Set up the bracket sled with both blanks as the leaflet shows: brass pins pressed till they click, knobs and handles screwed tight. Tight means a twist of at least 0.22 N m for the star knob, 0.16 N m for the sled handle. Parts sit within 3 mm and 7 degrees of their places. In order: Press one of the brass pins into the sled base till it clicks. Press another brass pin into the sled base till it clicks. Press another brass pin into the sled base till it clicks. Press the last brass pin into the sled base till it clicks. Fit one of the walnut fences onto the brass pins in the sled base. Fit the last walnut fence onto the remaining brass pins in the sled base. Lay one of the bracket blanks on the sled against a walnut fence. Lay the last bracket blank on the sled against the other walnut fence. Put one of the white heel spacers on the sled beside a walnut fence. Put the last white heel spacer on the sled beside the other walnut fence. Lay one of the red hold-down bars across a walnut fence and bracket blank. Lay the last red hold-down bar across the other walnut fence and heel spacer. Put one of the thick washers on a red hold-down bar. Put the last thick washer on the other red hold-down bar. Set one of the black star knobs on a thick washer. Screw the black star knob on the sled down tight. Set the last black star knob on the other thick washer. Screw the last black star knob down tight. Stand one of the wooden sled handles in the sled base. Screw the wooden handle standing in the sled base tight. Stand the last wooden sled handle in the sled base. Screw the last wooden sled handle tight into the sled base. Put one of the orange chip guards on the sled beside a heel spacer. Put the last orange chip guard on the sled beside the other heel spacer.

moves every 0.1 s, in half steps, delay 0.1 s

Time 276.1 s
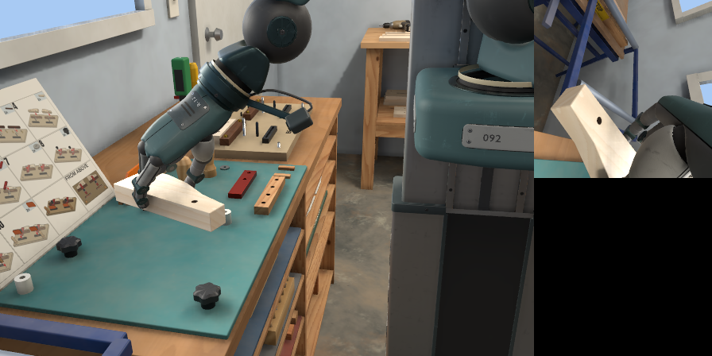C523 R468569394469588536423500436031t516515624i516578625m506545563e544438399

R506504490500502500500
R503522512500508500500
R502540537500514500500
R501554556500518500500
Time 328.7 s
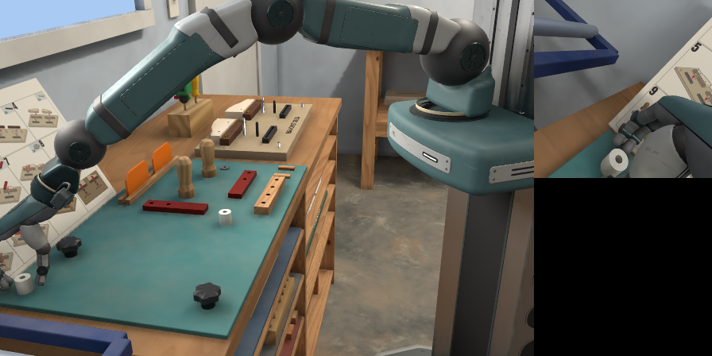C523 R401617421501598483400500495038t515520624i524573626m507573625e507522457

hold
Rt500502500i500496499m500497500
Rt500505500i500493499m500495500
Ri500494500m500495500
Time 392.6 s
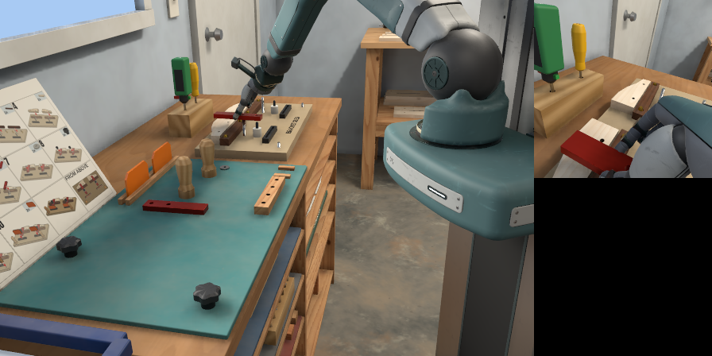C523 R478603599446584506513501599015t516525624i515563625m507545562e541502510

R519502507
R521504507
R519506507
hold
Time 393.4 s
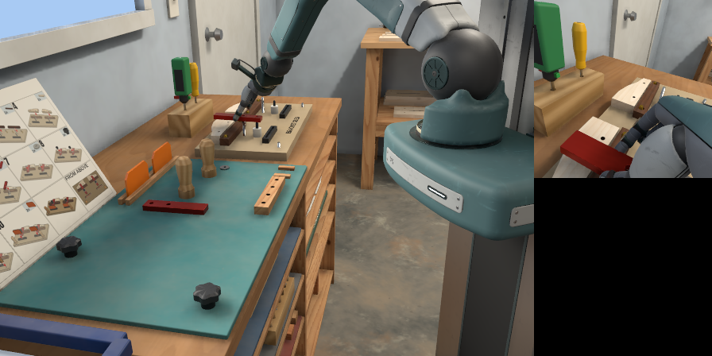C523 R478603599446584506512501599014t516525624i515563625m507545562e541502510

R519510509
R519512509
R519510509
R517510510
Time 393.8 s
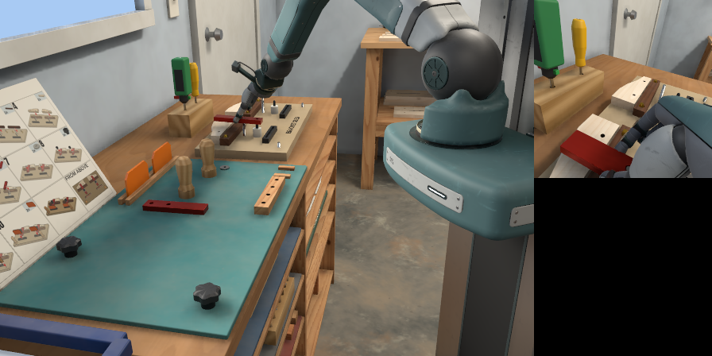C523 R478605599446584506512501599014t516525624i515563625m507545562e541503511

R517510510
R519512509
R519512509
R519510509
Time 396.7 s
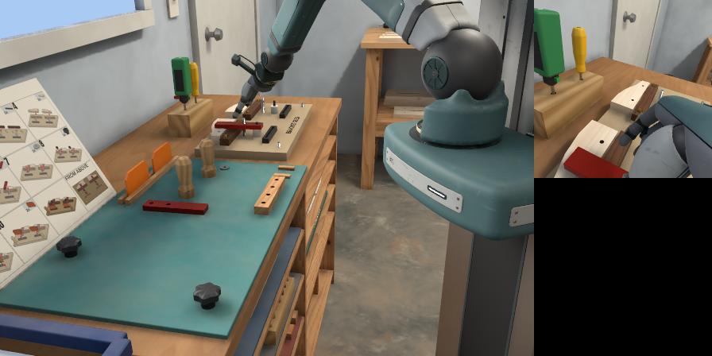C523 R478599598446584506512501599031t516515624i515578626m507544574e542498508

R521456440499494502500
R520478438498492501500
R521498442498492501500
R522510454498494501500
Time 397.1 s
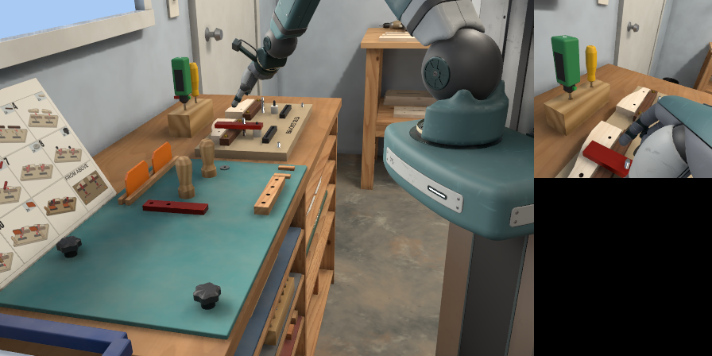C523 R479589584445584505509500600032t515514624i515579626m507544574e545486499

R520512469
R518508489498496501500
R518504503
hold
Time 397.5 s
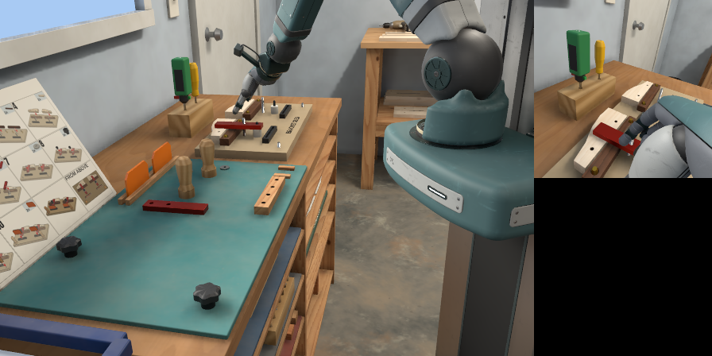C523 R480591575445584503506500600032t515514624i515579626m507544574e545483496

hold
hold
B500500505
B500500513
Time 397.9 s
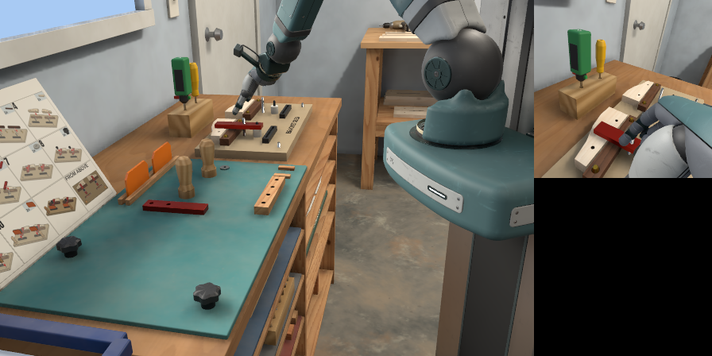C523 R480591574446584503506500600032t515514624i515579626m507544574e545483495

B500500523
R517500510 B500500532
B500500541
B500499548
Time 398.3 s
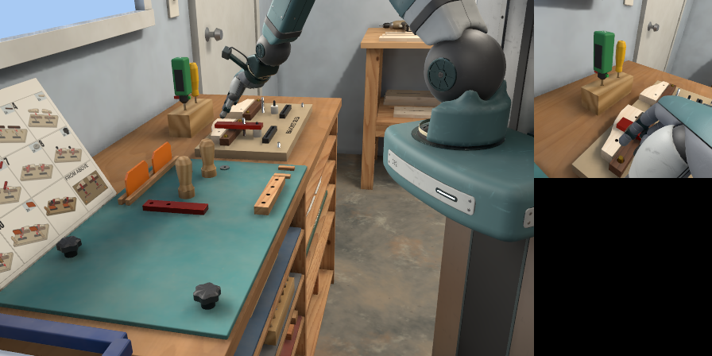C523 R470591565445584498498500600032t515514624i515579626m507544574e542483492

R515500510 B500499554
B501499561
R511496495 B501499567
B501499572
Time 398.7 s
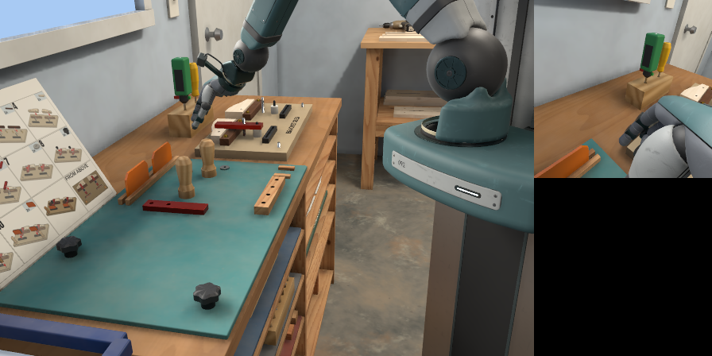C523 R453592546446583487480502598032t515514624i515579626m507544574e537482483

R503490472 B501499576
B501499579
B500499580
B500499580
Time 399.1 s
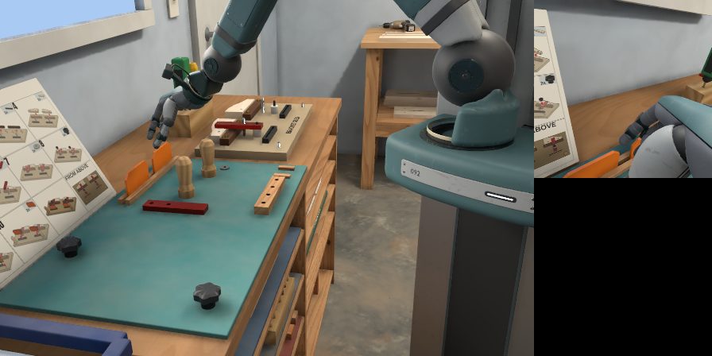C523 R436591508451583476457501590032t515514624i515579626m507544574e532481468

B500499579
B500499578
B501499575
B501499570
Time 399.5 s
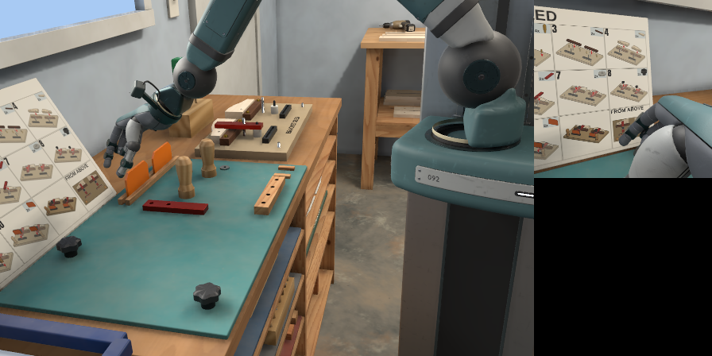C523 R426591471458583464437501577032t515514624i515579626m507544574e530481454

B501499566
B501499560
B500499553
B500499546
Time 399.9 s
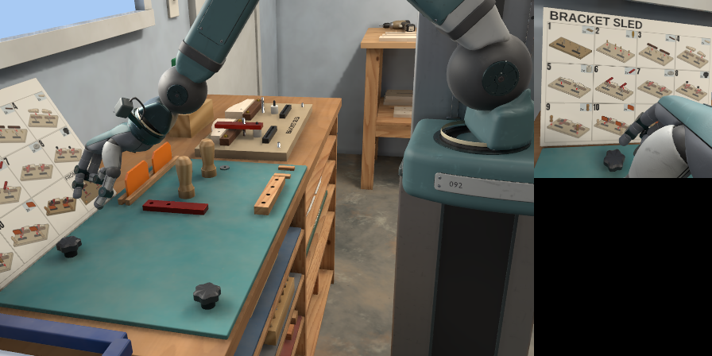C523 R426591438466583457423501564032t515514624i515579626m507544574e530481441

R504498491 B501499537
B501499528
B500499520
B500499511
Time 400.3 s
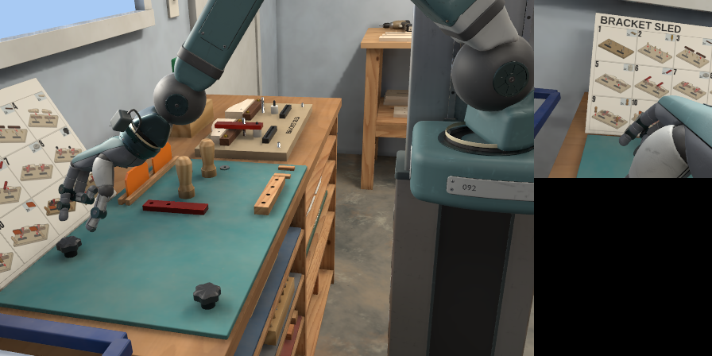C523 R428591422470583454417501556032t515514624i515579626m507544574e532480434

R504500493 B499499502
B494499499
B486499498
B477499496
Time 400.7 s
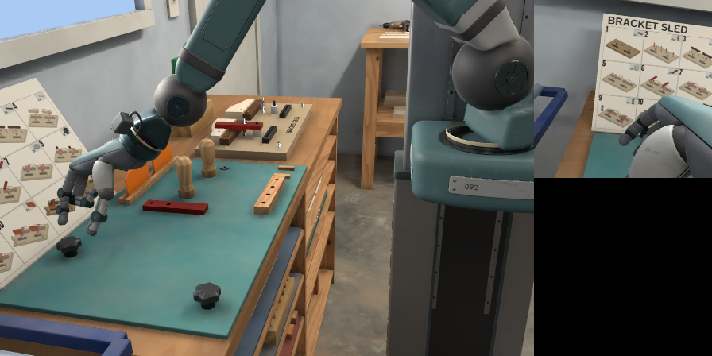C523 R429591419471584453415501553032t515514624i515579626m507544574e533480433

B470499491
B463500488
B457500487
R506500490 B450501489
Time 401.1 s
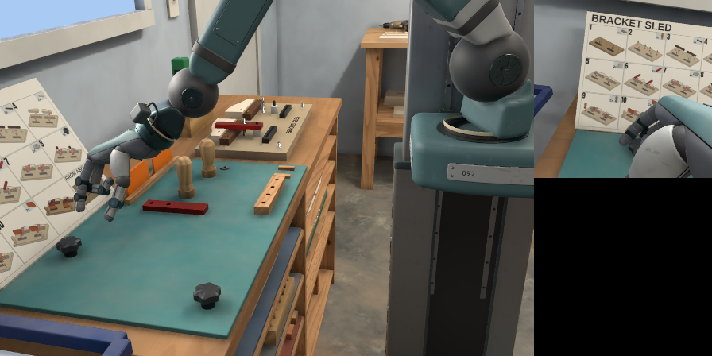C523 R432591433472584453415501553032t515514624i515579626m507544574e536480445

B445501490
B441501491
B437502492
B433502493
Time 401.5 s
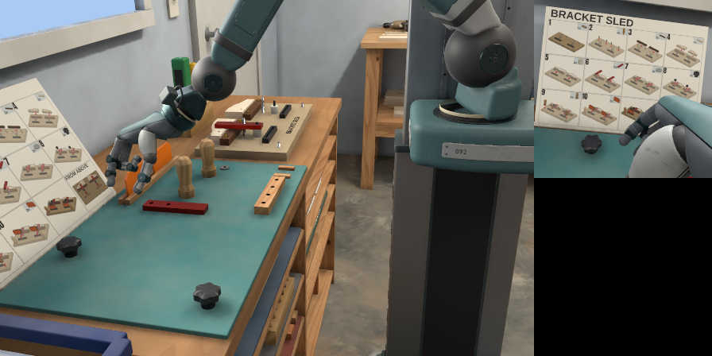C523 R438591458471583453416501554032t515514624i515579626m507544574e541480468

B431502496
B430502496
B430502497
B430502499
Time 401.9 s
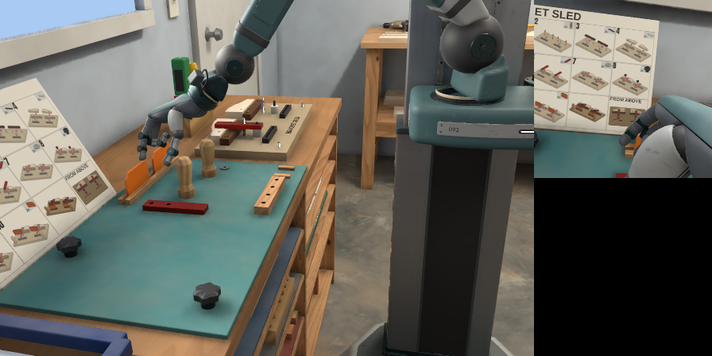C523 R445591490471583453416501555032t515514624i515579626m507544574e548480499

B431502501
B433502502
B436502502
B440501503
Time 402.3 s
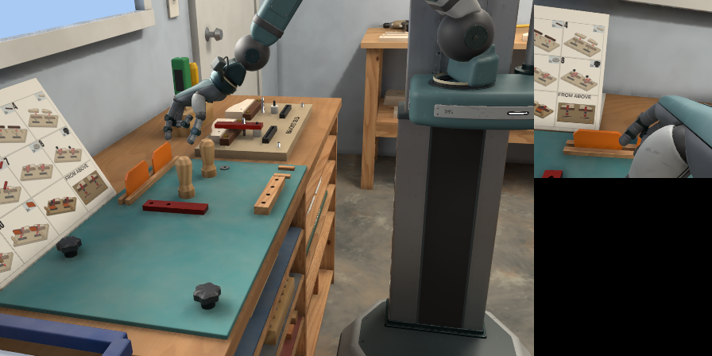C523 R452591520470583453417501555032t515514624i515579626m507544574e555480528

B445501504
B451501502
B456501502
B463501502
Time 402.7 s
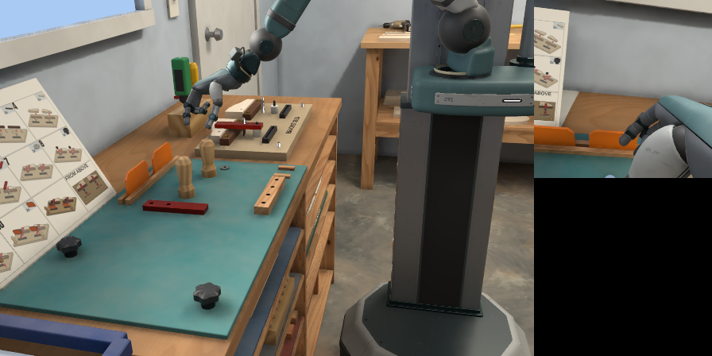C523 R459590543470583453416501555032t515514624i515579626m507544574e561481552

B469501502
B476501503
B485501503
B493501502
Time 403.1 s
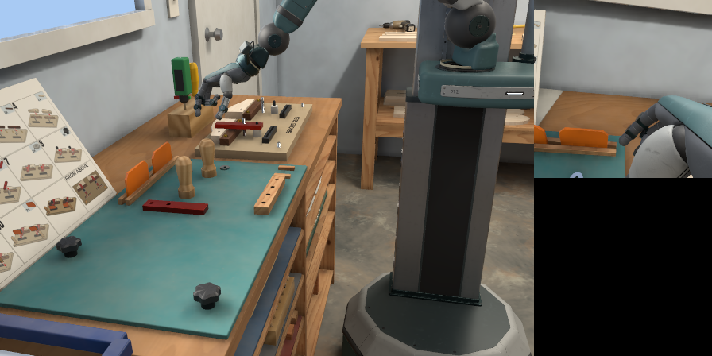C523 R463589555470583453416501555032t515514624i515579626m507544574e562483566

hold
hold
hold
hold
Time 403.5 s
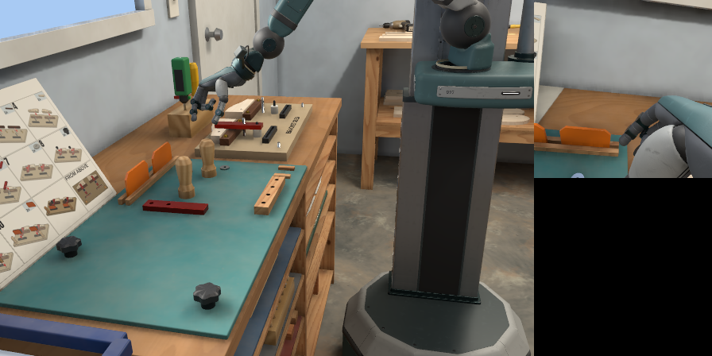C523 R460592554471584453416502554032t515514624i515579626m507544574e562484567

hold
hold
hold
hold
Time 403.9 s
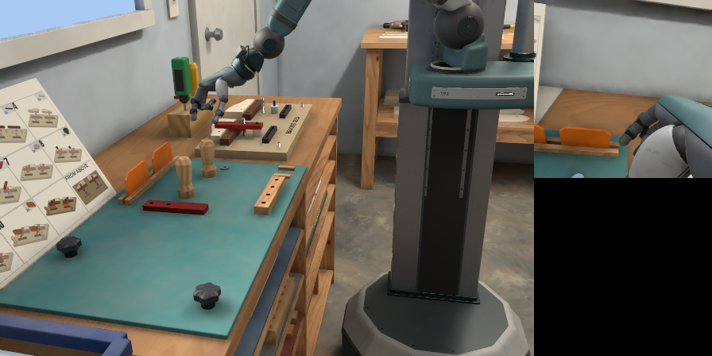C523 R461591555471583453416501555032t515514624i515579626m507544574e565481567

hold
R500502485502500499500 B500500500
R497500474509492502500
R491498461517482501500
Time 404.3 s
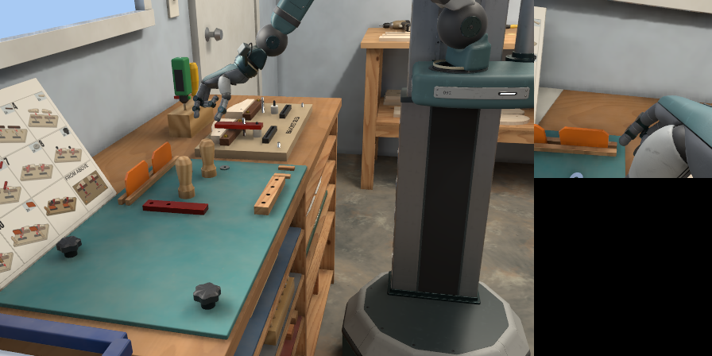C523 R462590555471584454416500554032t515514624i515579626m507544574e565481567

R487498452521476502500
R487496447524474504500
R489494445524474504500
R493496444524472504500
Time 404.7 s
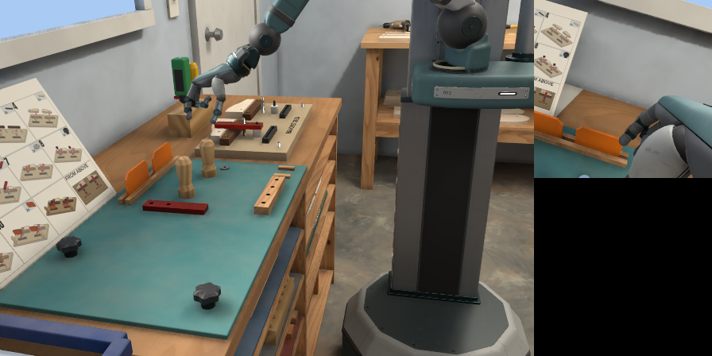C523 R459589548477590463407491536032t515514624i515579626m507544574e564482565

R495496443524472506500
R496494443522474506500
R499496444522474506500
R501496444522472506500
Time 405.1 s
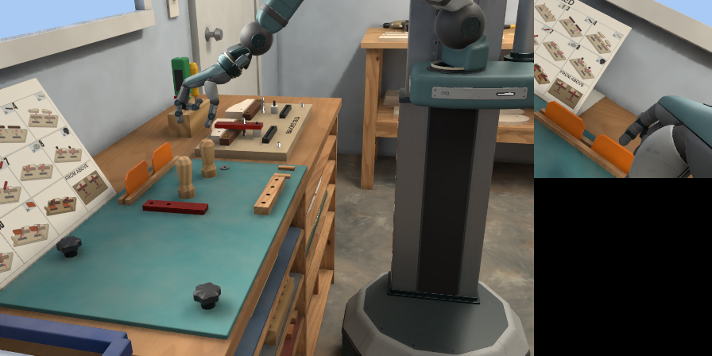C523 R456589539481595474402484514032t515514624i515579626m507544574e563483562

R500496442522472506500
R498498442522474506500
R498500442523474508500
R498500442523472508500
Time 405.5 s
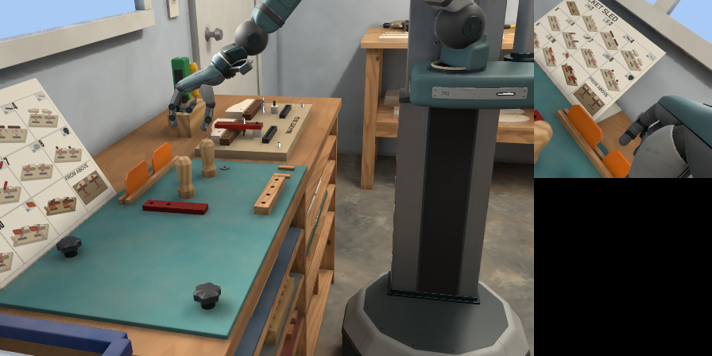C523 R454589532481597485402480492032t515514624i515579626m507544574e563484558

R502498439523474508500
R502498439523474508500
R504500439523474508500
R506502438523474508500
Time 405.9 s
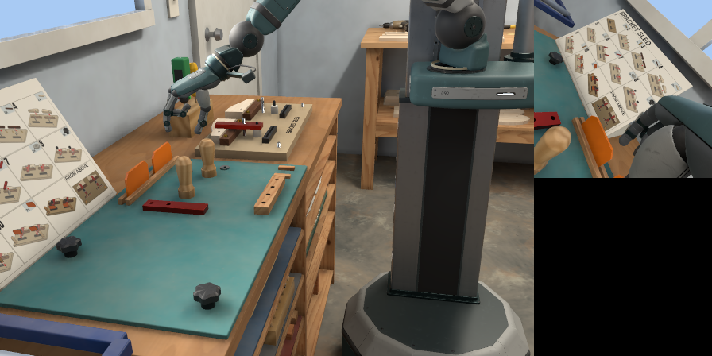C523 R452588522477597500409478465032t515514624i515579626m507544574e561486554

R506500438523474508500
R508502440524474510500
R509502437524474510500
R509504437522474511500
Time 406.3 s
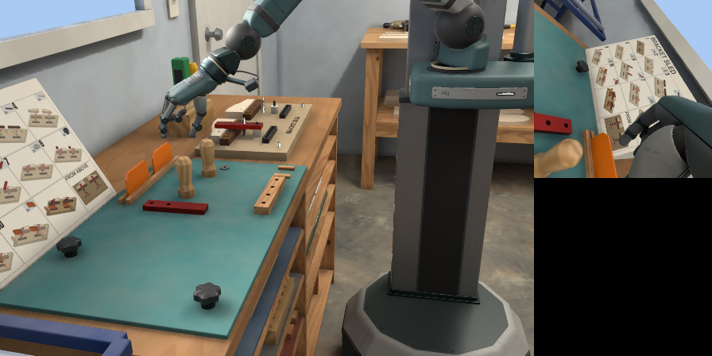C523 R451588513470595510420481443032t515514624i515579626m507544574e561489550

R509504437522474511500
R511506437522474511500
R513508436522474512500
R513512436522474512500
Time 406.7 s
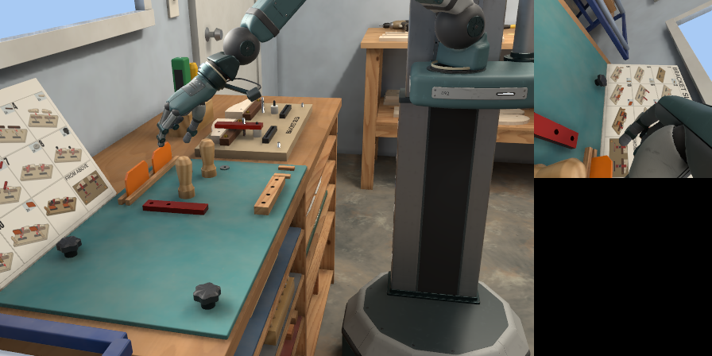C523 R450589505462591517433486427032t515514624i515579626m507544574e560492545

R513516436522474512500
R515522436522474512500
R518538437522476512500
R519554441520478511500
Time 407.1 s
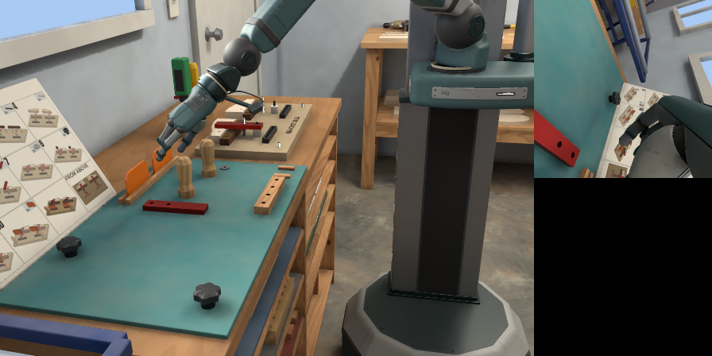C523 R450593494448582523453495412032t515514624i515579626m507544574e559496540

R517568456512486507500
R515576471
R513568480
R514550482
